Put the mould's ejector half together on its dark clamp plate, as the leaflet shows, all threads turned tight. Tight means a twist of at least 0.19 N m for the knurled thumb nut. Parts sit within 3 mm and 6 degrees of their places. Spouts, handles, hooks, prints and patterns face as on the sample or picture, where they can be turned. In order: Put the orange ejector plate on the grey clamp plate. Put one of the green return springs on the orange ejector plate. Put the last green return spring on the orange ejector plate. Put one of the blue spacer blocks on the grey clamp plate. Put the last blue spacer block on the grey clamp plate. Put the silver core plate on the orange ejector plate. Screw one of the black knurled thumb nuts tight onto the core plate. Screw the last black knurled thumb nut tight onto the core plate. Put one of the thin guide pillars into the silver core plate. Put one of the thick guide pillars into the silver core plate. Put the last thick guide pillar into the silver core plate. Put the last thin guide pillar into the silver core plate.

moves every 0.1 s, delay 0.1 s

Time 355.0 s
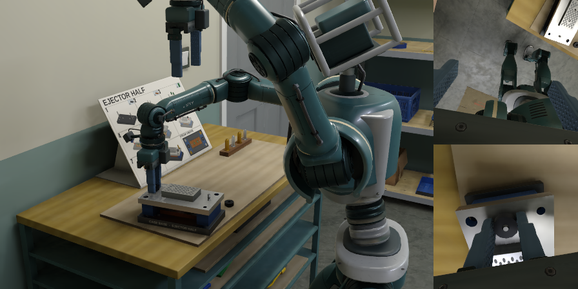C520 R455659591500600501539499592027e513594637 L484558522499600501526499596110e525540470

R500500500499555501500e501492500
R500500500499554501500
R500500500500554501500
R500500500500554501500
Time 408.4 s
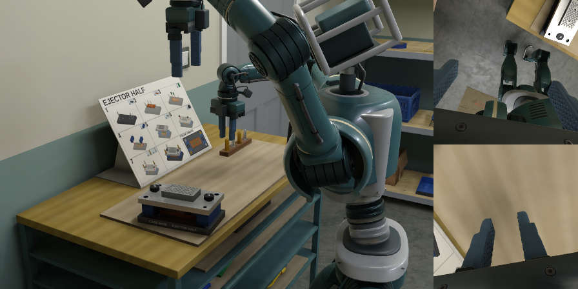C520 R508649674500600500582500443030e581592689 L484558522499600501526499596110e525540470

R507503551501477499500
R508504551500476499500
R508504551500474500500
R507505549501472500500
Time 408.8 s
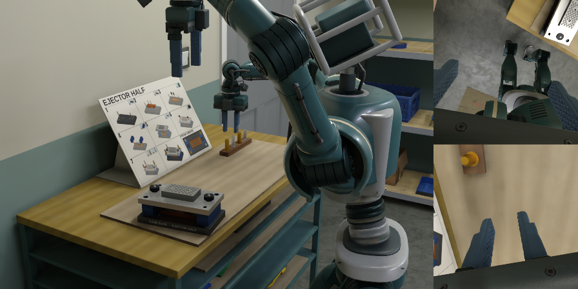C520 R511650697500600499597500476030e585595690 L484558522499600501526499596110e525540470

R507506547501471500500
R506508542500472500500
R505509535500475500500
R503508523501482500500
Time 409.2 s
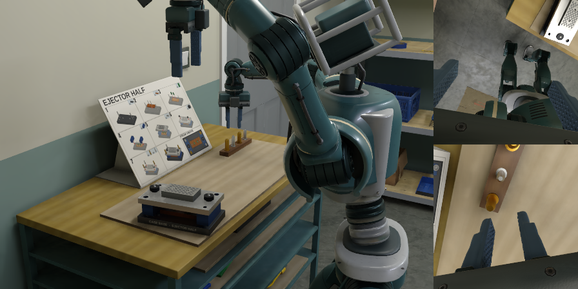C520 R513653714501600499599500511030e584596690 L484558522499600501526499596110e525540470

R501506514501489500500e497497499
R501504506
R500501502
hold
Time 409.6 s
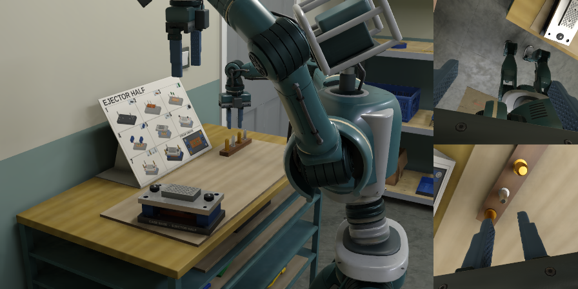C520 R514655719501600499597500525030e582596690 L484558522499600501526499596110e525540470

hold
R499503502500500500497
R498508505500500500494
R498514507
R498518508
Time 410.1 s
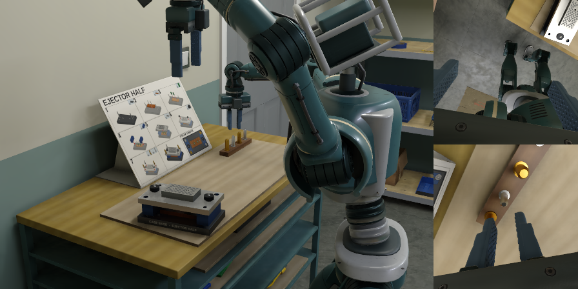C520 R514657720501600499597499525024e581596690 L485558522499600501526499596110e525540470

R498521505
R499522502
R500520501
R500516501
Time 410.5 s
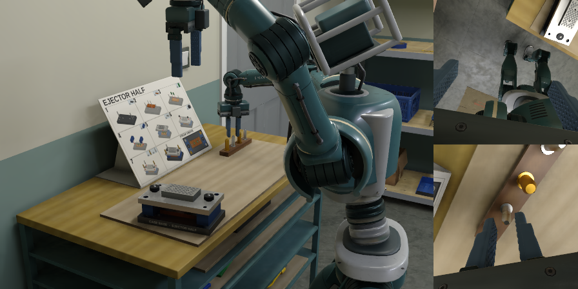C520 R513666722501600499597499525024e579598690 L484558522499600501526499596110e525540470

R500511500
R499507499
hold
R500501500
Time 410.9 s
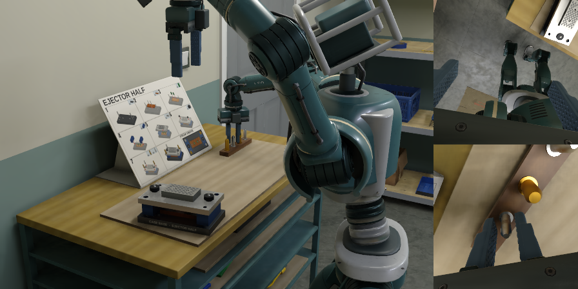C520 R513671722501600499597499525024e578599690 L484558522499600501526499596110e525540470

R500500500500501500477
hold
hold
hold
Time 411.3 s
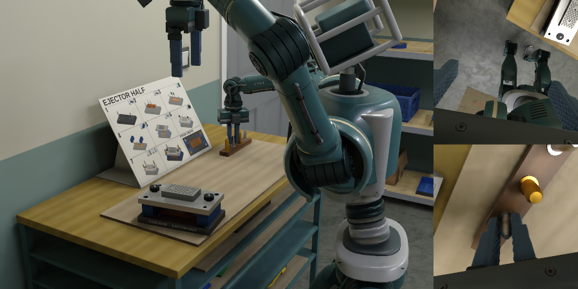C520 R513671722501600499597499524011e578599690 L484558522499600501526499596110e525540470

hold
hold
R500493500
R500486500
R500476498
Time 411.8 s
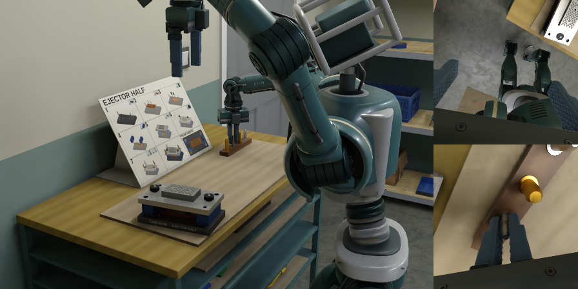C520 R513670722501600499597499524010e578599690 L484558522499600501526499596110e525540470

R498469495501499500500
R494466487501498500500
R489468476500498500500
R484475466499497500500e497488498
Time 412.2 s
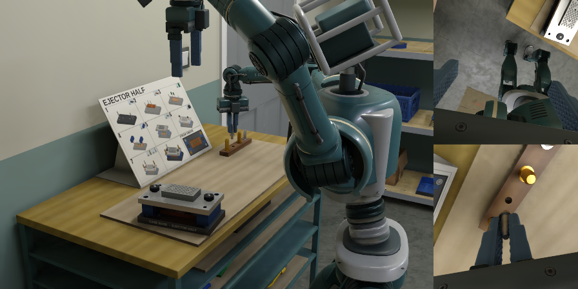C520 R512658719500600500597499526010e580596690 L485558522499600501526499596110e525540470

R481481459499497500500
R479486456500497500500
R479490454500497500500
R479492453500497500500
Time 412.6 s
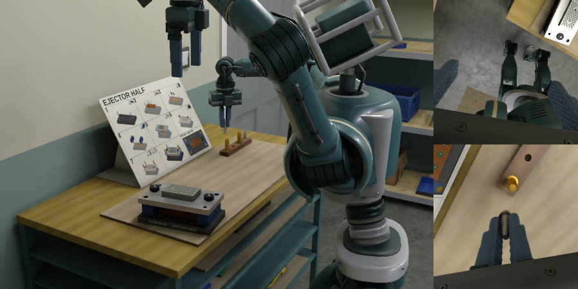C520 R504649703500600500596500530010e577592689 L484558522500600501526499596110e525540470

R478493453500497500500
R478494453499497500500
R478495453499498500500e474488492
R478496453500498500500
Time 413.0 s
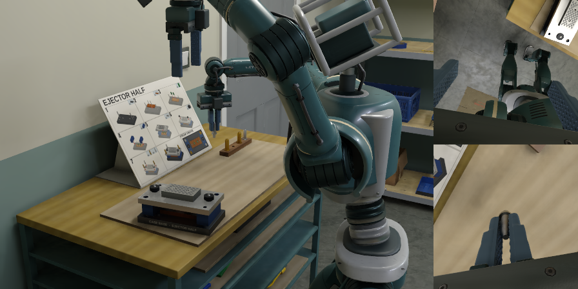C520 R495646682501600500594499534010e569589687 L484558522499600501526500596110e525540470

R478497454500498500500
R478498453499497500500
R478498453
R478498453500498500500e469490482
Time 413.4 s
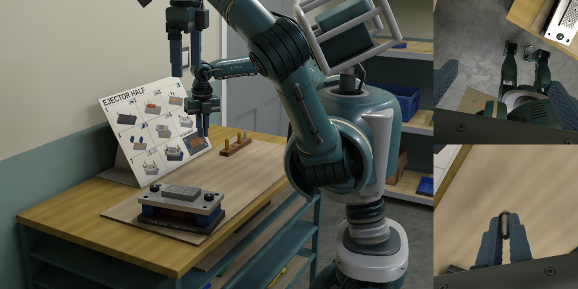C520 R484645660501600500593499537010e553584680 L484558522499600501526500596110e525540470

R478499453500497500500
R478499453500497501500
R479500453499498501500
R478501453499498500500
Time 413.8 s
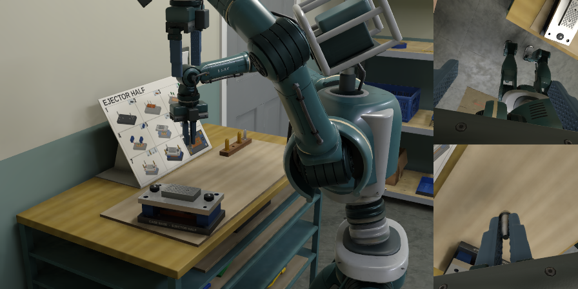C520 R476644642501600501592499540010e543582673 L484558522499600501526499596110e525540470

R478502453500497500500
R479502453500497500500e470498468
R479503454500497501500e472498466
R481504458500497501500
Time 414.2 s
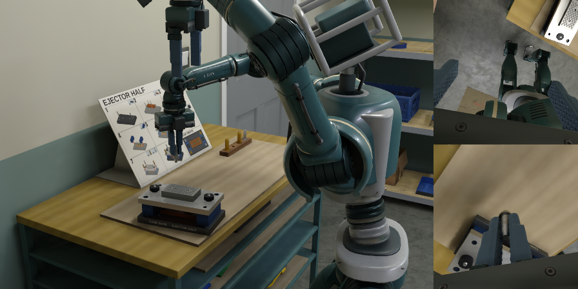C520 R465645619501600500590499544010e526581657 L484558522499600501526500596110e525540470

R483506463500497500500
R486507471499497500500
R490509479
R494508488500499501500
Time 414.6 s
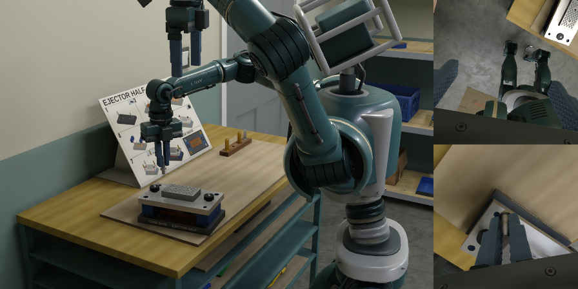C520 R459647605501600500588499548010e519583647 L484558522499600501526499596110e525540470

R497507494
R499504498
hold
hold
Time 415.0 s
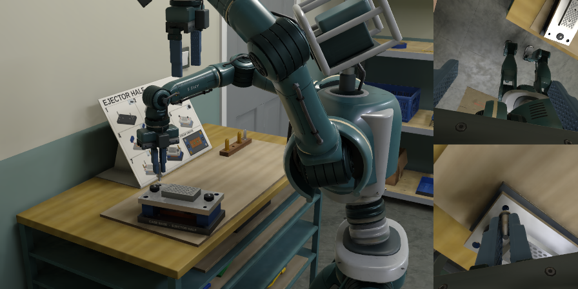C520 R457650601500600500588500548010e517585644 L484558522499600501526499596110e525540470

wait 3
R500501500
R500503500
R500504500
R500505500
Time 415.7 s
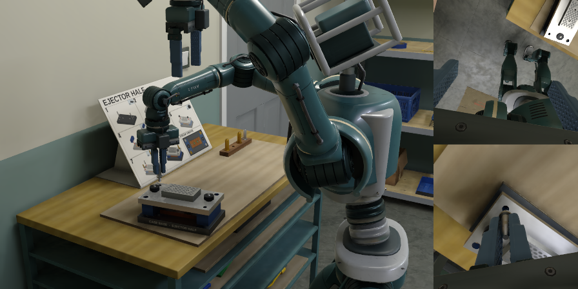C520 R457651601500600500588500548010e517585645 L484558522499600501526499596110e525540470

R500505500
R500506500
R500506499
R500505499
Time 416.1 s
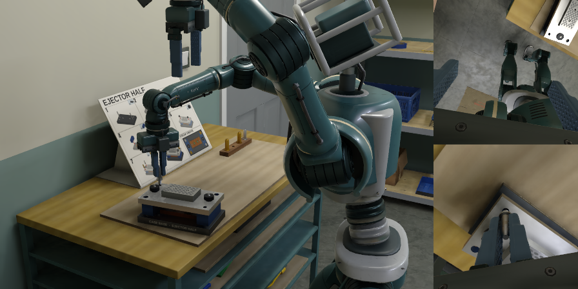C520 R457653602500600501588500548010e517586645 L484558522499600501526499596110e525540470

R500505500
R500506500
R500507500
R500508500
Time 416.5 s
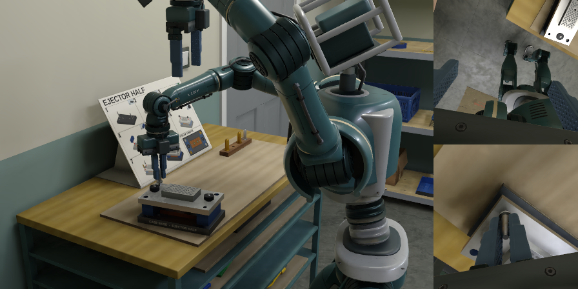C520 R457655601500600501588500548010e517587645 L485558522499600501526499596110e525540470

R500509500
R500510500
R500510500
R500511500
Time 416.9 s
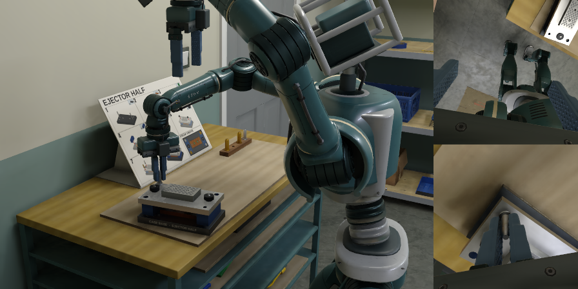C520 R457657601500600501588500548010e517588645 L485558522499600501526499596110e525540470

R500511500
R500513500
R500515500
R500518500
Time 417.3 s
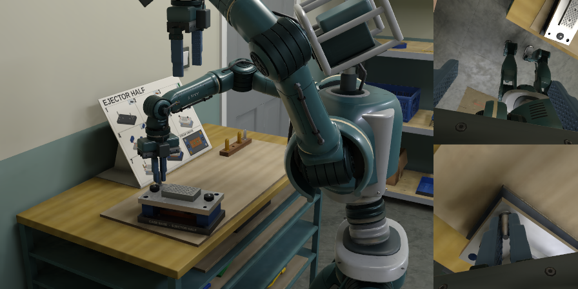C520 R457657601500600500588500548010e517588644 L485558522499600501526499596110e525540470

R500520500
R500522500
R498502501
R499502500
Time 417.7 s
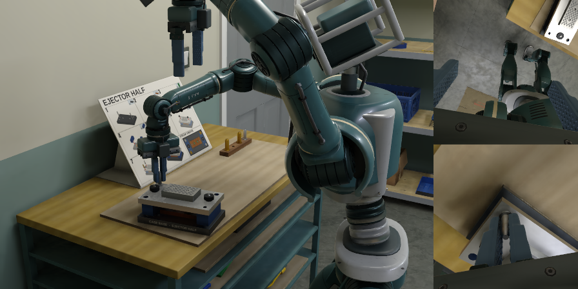C520 R457657601500600500588500548010e516589644 L485558522499600501526499596110e525540470

hold
hold
hold
hold
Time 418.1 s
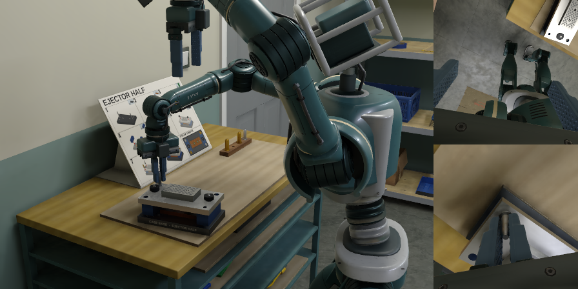C520 R457657601500600501588500548010e517589644 L485558522499600501526499596110e525540470

hold
R500501500
R500500500
hold
hold
R500500500500500499514
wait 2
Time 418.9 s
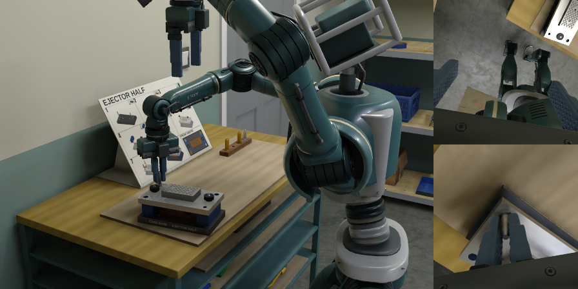C520 R457657601501600500588499548014e516589644 L484558522499600501526499596110e525540470

hold
R500499500
R500494500
R500486500
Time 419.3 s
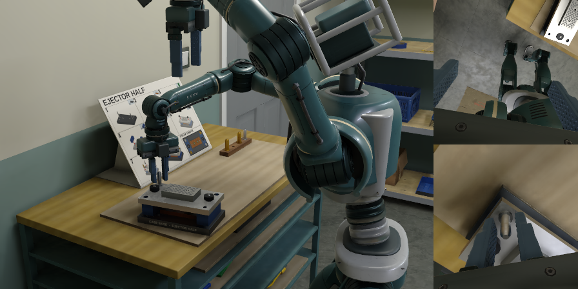C520 R457656601501600501588499548024e517588644 L484558522499600501526499596110e525540470

R501476501
R502470504
R507471513500502500500
R512478525500504500500
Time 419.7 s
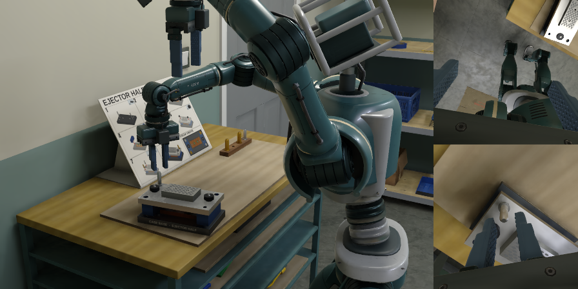C520 R458646603501600501588499548024e518584645 L484558522499600501526499596110e525540470

R517487536500506500500
R521493544500507500500
R523497547500507500500e530495536
R523499548500506500503e532496534
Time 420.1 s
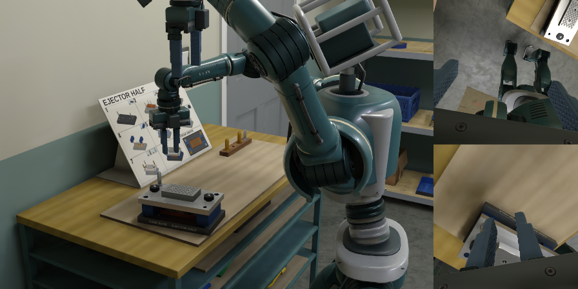C520 R467641622500600500592499539024e530580661 L484558522500600501526499596110e525540470

R523500548500505500500
R524500549500505499503
R524501548500505499500
R523501548500505500500
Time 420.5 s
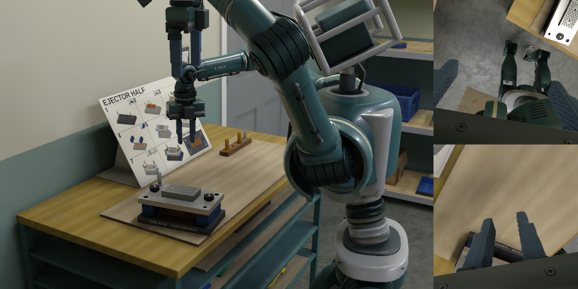C520 R476641640501600500595499532028e541580672 L484558522500600501526499596110e525539470

R523501548500504500500
R523501549500504499500e534505518
R523502548501505499503e532505515
R523502548501505500500e531506513
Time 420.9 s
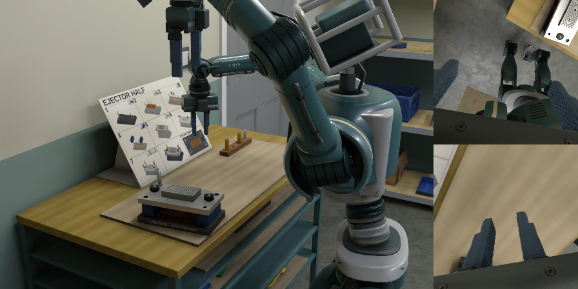C520 R486641661501600499597499526031e556584681 L484558522500600501526499596110e525540470

R524503548500504500500
R524503548500504500500
R523504548501505500500
R523505548501505500500
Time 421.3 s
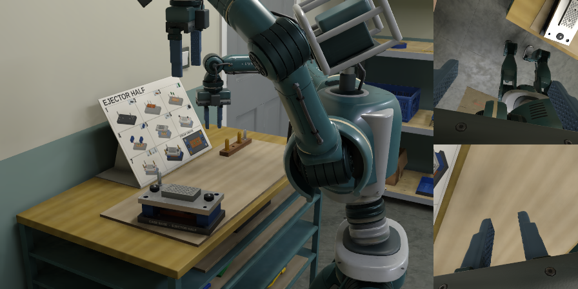C520 R497643684500600500598500518031e572589688 L485558522499600501526499596110e525540470

R523505548500505499503
R523506548500505499500
R523507547500505500500
R523508547500506500500
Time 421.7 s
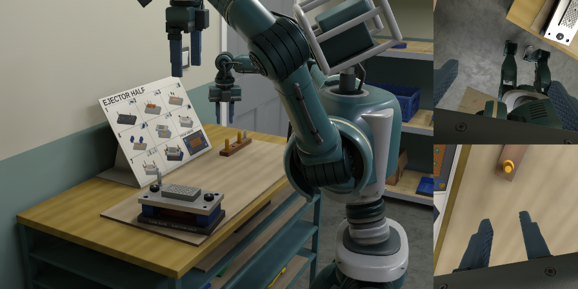C520 R507645705501600499599499511034e580593689 L484558522499600501526499596110e525540470

R522510545501506500500e509503501
R521513542501506500500
R517514536500506500500
R514516529500505500500
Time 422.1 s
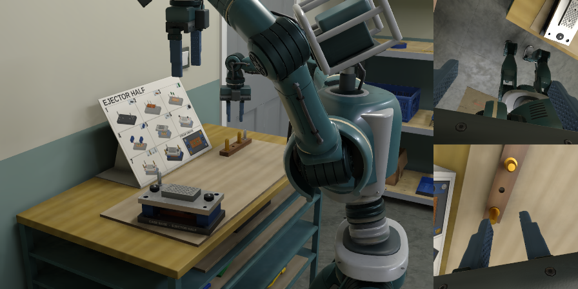C520 R515650721501600499600499503034e583594690 L484558522499600501526499596110e525539470

R509514519501503500500
R505511511501502500500
R502506504
hold
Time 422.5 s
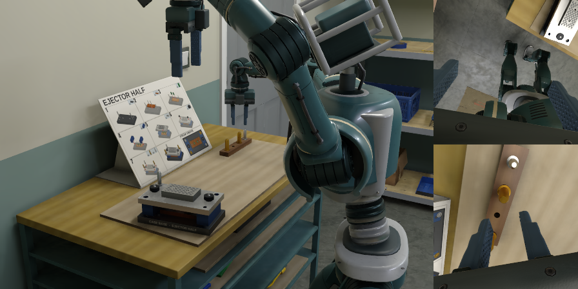C520 R519655729501600499600499498034e582596690 L484558522499600501526499596110e525539470

hold
hold
R500503503500500500497
R500508506500500500494
R500514508
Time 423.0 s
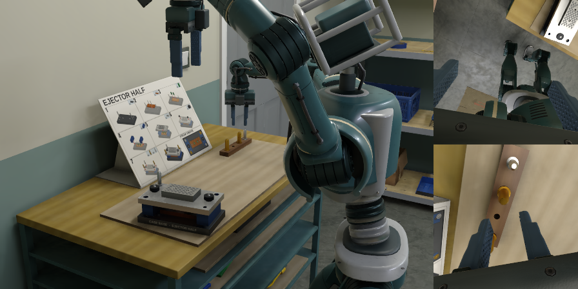C520 R519656729501600500600499498031e582596690 L484558522499600501526499596110e525539470

R500518508
R500521506
R500522503
R500520501
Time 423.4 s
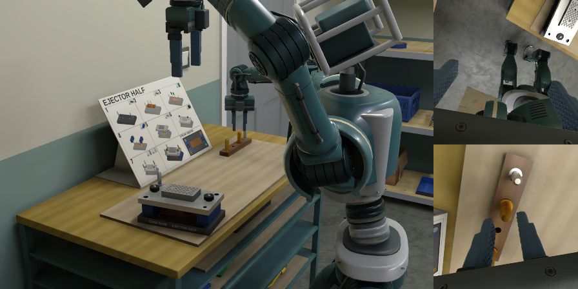C520 R519664733501600500600499499028e579599690 L484558522499600501526499596110e525539470

R499516500
R499511500
R500507499
R500503500
